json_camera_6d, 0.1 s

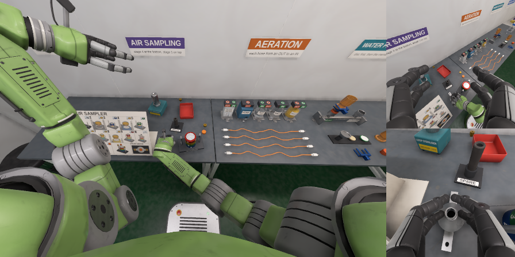R -172 68 857, -11 -17 98, 99 -12 9, 1, tips 18 -9 147, 18 8 147, -18 22 147, -18 -21 147. L -235 -225 409, 56 -16 81, 73 56 -39, 85, tips 18 50 147, 18 -50 147, -18 -50 147, -18 50 147. Base. Camera 801, 0 -57 -82
{"right": {"position": [-0.172, 0.068, 0.857], "rotation": [-0.102, -0.978, -0.182, 0.989, -0.119, 0.088], "gripper": 0.001, "thumb": [0.018, -0.009, 0.147], "index": [0.018, 0.008, 0.147], "middle": [-0.018, 0.022, 0.147], "ring": [-0.018, -0.021, 0.147]}, "left": {"position": [-0.235, -0.225, 0.409], "rotation": [0.389, -0.814, -0.431, 0.733, 0.557, -0.391], "gripper": 0.085, "thumb": [0.018, 0.050, 0.147], "index": [0.018, -0.050, 0.147], "middle": [-0.018, -0.050, 0.147], "ring": [-0.018, 0.050, 0.147]}, "base": [0.000, 0.000, 0.000]}

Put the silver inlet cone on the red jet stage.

{"right": {"position": [-0.172, 0.068, 0.857], "rotation": [-0.102, -0.978, -0.182, 0.989, -0.119, 0.088], "gripper": 0.000, "thumb": [0.018, -0.006, 0.147], "index": [0.018, 0.004, 0.146], "middle": [-0.018, 0.019, 0.146], "ring": [-0.018, -0.018, 0.146]}, "left": {"position": [-0.234, -0.225, 0.409], "rotation": [0.389, -0.814, -0.431, 0.733, 0.557, -0.390], "gripper": 0.085, "thumb": [0.018, 0.050, 0.147], "index": [0.018, -0.051, 0.146], "middle": [-0.018, -0.051, 0.147], "ring": [-0.018, 0.051, 0.147]}, "base": [0.000, 0.000, 0.000]}
